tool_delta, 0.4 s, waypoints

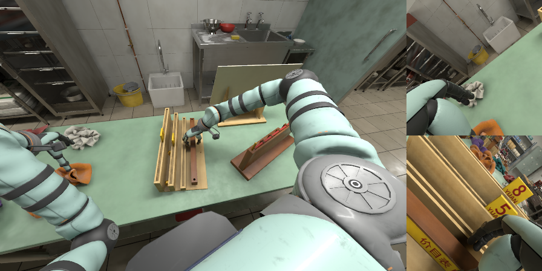R -30 553 408, 0 100 1, -100 0 -7, 38, tips 13 14 104, 20 65 105, 6 65 105. L -390 366 216, 0 100 0, 48 0 -88, 81, tips 13 10 103, 18 -89 104, 3 -90 105. Base. Head -29 46. Camera 605, 3 77 64, 100 -4 0

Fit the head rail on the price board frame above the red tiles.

R501500514500500500501t500500500m500501500 L500500500 B500500500
